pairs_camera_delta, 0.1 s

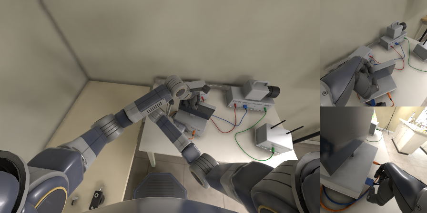R 117 135 772, 12 30 95, 88 40 -24, 16, tips 17 25 106, 17 69 107, 6 43 74, -10 41 66, -21 39 59. L 192 -2 645, 36 73 58, -43 69 -59, 4, tips 17 -33 107, 18 -60 106, 7 -43 74, -10 -40 66, -22 -39 60. Base. Head 0 56. Camera 778, 0 -56 -83

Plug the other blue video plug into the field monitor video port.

R: position x=+0 y=-4 z=-9 rotation rx=-0.2 ry=+0.0 rz=+0.0 grip=+1 thumb thumb_x=+0 thumb_y=+0 thumb_z=+0 index index_x=+0 index_y=+0 index_z=+0 middle middle_x=+0 middle_y=+0 middle_z=+0 little little_x=+0 little_y=+0 little_z=+0 | L: position x=-1 y=+10 z=+13 rotation rx=-1.7 ry=-1.1 rz=+0.7 grip=+9 thumb thumb_x=+1 thumb_y=+0 thumb_z=+0 index index_x=-5 index_y=-18 index_z=+9 middle middle_x=+0 middle_y=+0 middle_z=+0 ring ring_x=+0 ring_y=+0 ring_z=+0 little little_x=+0 little_y=+0 little_z=+0 | base forward=+0 left=+0 turn_left=+0.0
